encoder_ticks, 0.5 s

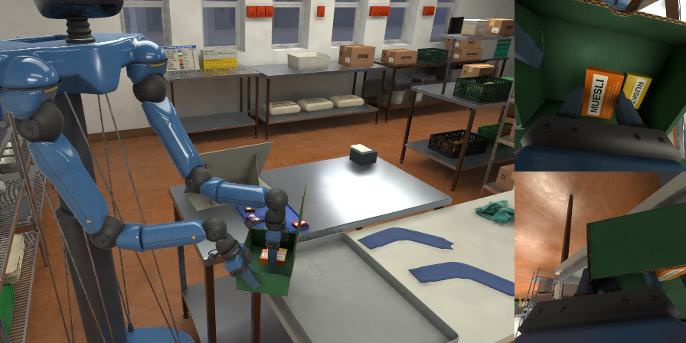R joints -29 14 84 -8 -63 15, 588 33 88, 55 16 -82, -27 96 1, 13. L joints -6 28 72 0 -100 21, 596 161 103, -1 0 -100, -26 97 0, 54. Torso joints 828. Base. Camera 1000 -836 927, -39 82 -42, 90 43 2
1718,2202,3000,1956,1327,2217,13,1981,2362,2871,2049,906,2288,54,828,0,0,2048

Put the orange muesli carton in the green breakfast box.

1718,2200,3003,1958,1328,2218,7,1982,2359,2800,2050,984,2287,48,829,0,0,2048
